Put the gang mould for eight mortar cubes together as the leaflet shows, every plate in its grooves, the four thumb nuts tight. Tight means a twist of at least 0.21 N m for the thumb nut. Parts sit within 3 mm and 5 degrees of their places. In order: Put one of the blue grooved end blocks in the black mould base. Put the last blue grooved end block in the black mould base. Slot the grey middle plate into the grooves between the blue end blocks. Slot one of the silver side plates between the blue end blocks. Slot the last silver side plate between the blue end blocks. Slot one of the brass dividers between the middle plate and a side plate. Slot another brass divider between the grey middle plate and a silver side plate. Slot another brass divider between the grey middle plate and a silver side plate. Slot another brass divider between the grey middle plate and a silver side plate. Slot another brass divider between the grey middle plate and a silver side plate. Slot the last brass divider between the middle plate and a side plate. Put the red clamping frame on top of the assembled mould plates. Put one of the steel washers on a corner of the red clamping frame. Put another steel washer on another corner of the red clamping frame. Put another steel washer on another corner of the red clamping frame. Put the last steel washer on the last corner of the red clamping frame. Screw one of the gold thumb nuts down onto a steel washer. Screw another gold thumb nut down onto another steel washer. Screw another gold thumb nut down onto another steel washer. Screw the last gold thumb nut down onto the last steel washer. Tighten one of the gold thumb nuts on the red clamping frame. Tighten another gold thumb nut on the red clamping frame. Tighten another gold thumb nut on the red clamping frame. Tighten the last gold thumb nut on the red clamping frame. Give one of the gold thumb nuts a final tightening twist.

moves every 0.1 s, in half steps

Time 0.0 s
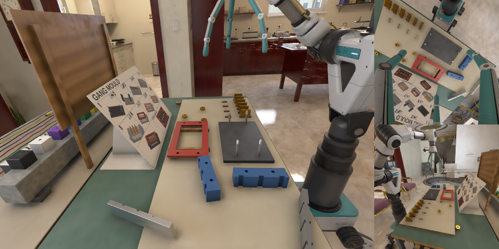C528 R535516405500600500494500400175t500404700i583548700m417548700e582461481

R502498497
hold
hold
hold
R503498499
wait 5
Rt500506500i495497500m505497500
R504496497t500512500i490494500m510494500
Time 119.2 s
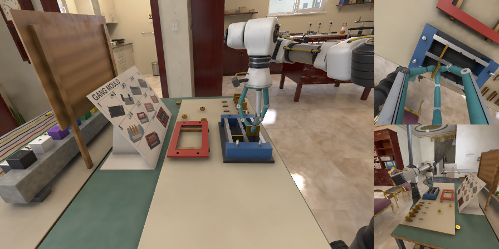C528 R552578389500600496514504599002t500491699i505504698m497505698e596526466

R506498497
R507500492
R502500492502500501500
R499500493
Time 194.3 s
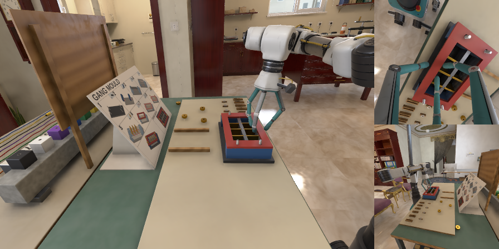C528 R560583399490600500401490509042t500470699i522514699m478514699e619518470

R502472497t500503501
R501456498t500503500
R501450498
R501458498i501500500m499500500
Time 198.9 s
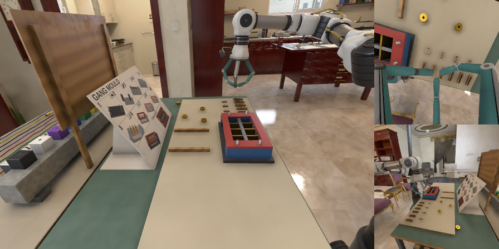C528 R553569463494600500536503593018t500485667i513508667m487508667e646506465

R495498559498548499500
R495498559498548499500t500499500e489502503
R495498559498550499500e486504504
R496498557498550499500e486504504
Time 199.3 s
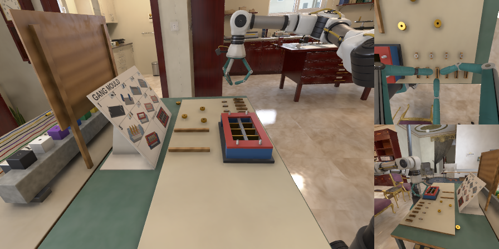C528 R551569473494600499561504579020t500483668i514508667m486508667e645506466

R496500557500548500500e485502503
R496502557500548500500e485500503
R496506557500548500500e482504504
R496510557498548499500
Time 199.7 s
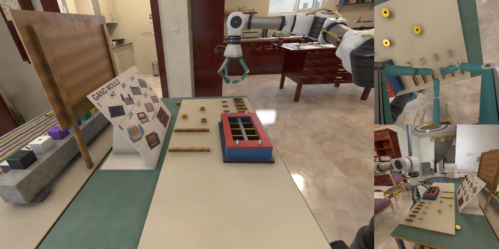C528 R550570483495600500581504559020t500483668i514508667m486508667e643506466

R495516554498548499500
R494520552498548499500
R496526548500548500500
R498532545500550500500
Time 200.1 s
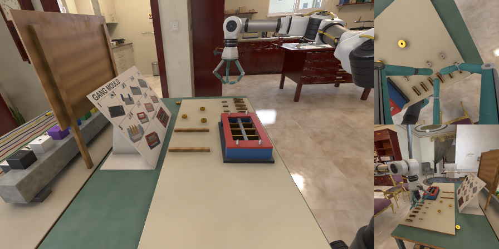C528 R549574491496600500593504538020t500483668i514508667m486508667e639507467

R498540540500550500500
R499544531500548500500
R498548524500546500500
R500548516500544500500
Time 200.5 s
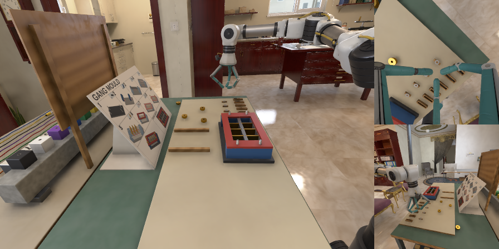C528 R549581498496600500599504510020t500483668i514508667m486508667e637507467

R501544510499536502500
R501536503499528502500
R503522499
R501508498500508500500
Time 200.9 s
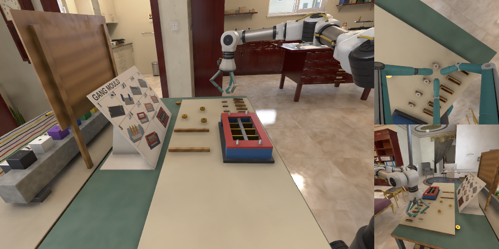C528 R549589499496600500600504491020t500483668i514508667m486508667e636508467

hold
R503498499
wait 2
R502496497
R502500497e494512503
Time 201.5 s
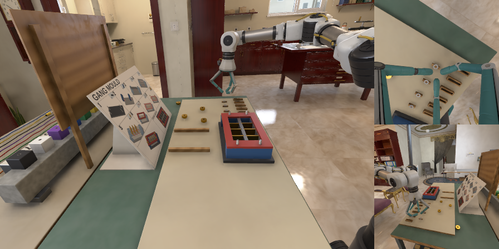C528 R549589499496600501599504491020t500483668i514508667m486508667e636508467

R500512496e491514504
R499528497e491516504
R499538497
R499538497499498502500
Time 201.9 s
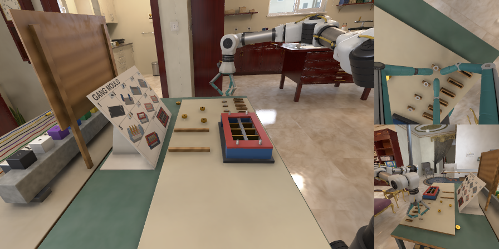C528 R548592499496600501599504491020t500483668i514508667m486508667e636509468

R501524498
R502510497
hold
hold
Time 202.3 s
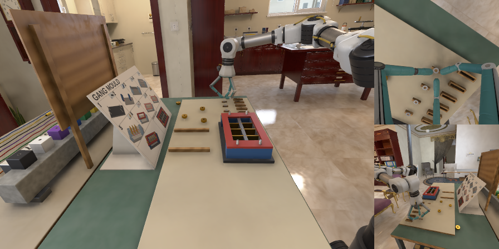C528 R548596499495600500600505491020t500483668i514508667m486508667e636510468

hold
R503498499
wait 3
R501502498
R499508497501502498500
R499514497
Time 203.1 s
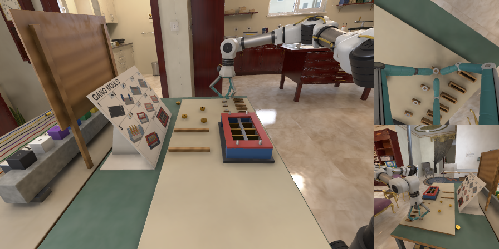C528 R548597499495600500600505491020t500483668i514508667m486508667e635510468

R502516497
R504514497
R504510497
R501506498
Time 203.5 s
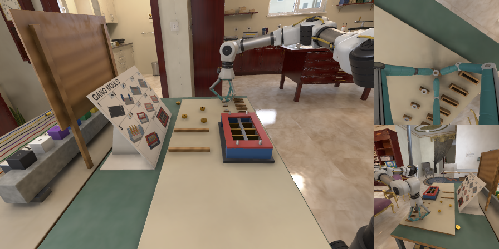C528 R548600499496600500599504491020t500483668i514508667m486508667e635510468

R501504498
R501504498
hold
hold
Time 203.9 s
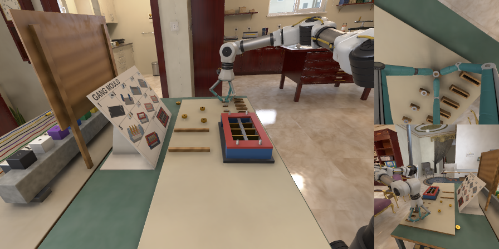C528 R548601499496600500599504491020t500484667i514508667m486508667e634511468

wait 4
R504500497
hold
hold
R503498499t500502500i498499500m502499500
Rt500505500i496498500m504498500
Ri496498500
Rt500504500i496498500m504498500
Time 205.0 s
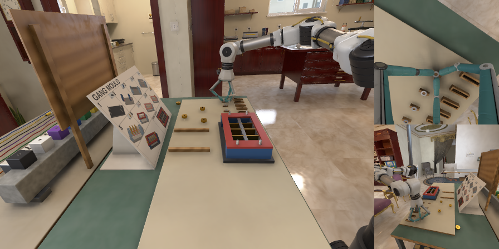C528 R548601499496600500599504491012t500488667i511506667m489506667e634511468

Rt500504500i496498500m504498500
Rt500504501i496498500m500500501
Rt500501501i500500499
Rt500502498i496497497m504497497
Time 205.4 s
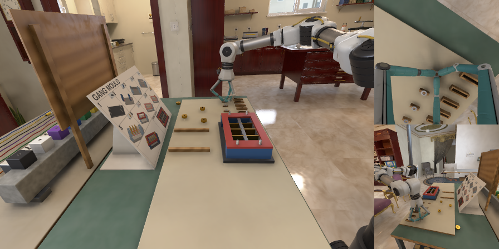C528 R548601499496600500599504491009t500490668i510506669m490506668e634511468

Rt500505496i492495494m509495494
Rt500508494i489493493m512493492
Rt500508495i489494494m511494493
hold
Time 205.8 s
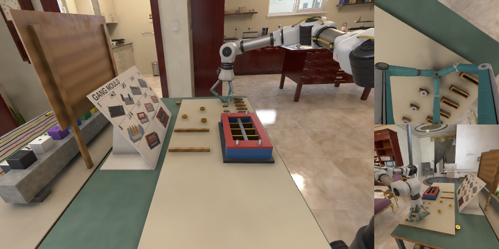C528 R548601499496600500599504491009t500490666i510505667m490506667e634511468

hold
R502484497
R502466497
R501436489
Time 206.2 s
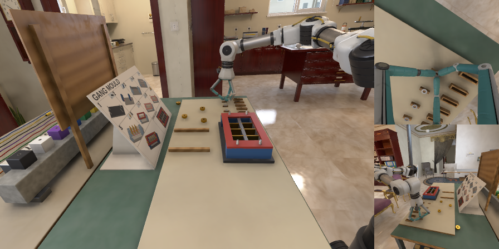C528 R548599499496600500599504491009t500490666i510506667m490506667e634510468

R501414478
R500402452e514490496
R496406422e514492496
R493424393e511494497
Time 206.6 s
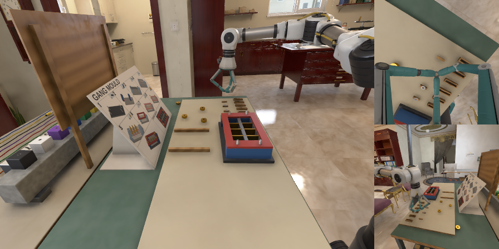C528 R547584491496600501599504491009t500490666i510506667m490506667e637508467

R492446374500500500500e505494498
R489468363
R490484359
R489494356
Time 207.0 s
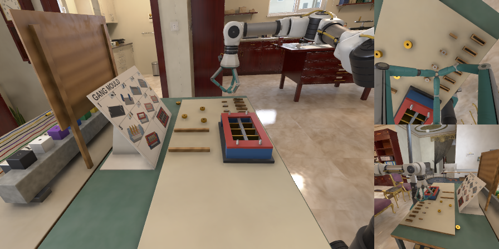C528 R545579468496600501599505491009t500490666i510506667m490506667e638506467

R491498357
R491498357e464518507
R491496357e454524509
R491498357e444532510
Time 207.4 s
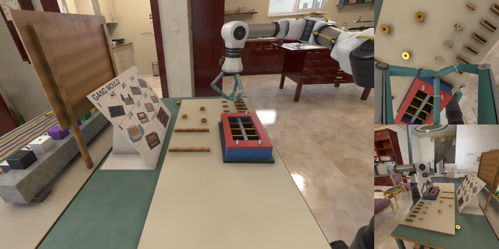C528 R543579445496600501599505491009t500490666i510506667m490506667e633508468

R491498357
R491498357
R491498357
R491498357
